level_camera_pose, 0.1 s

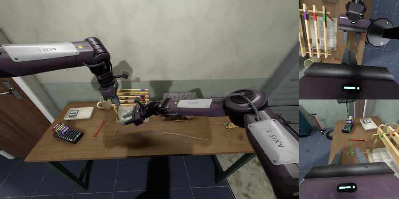R -146 516 432, -87 49 0, 0 0 100, 43. L -163 393 438, 18 98 1, 4 0 -100, 2. Camera 675, 0 64 77, 100 0 0
R463629358413549500500500600043 L459598360518598501504500400002

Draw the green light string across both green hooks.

R461630358413549500500500600041 L459598360518598501504500400004
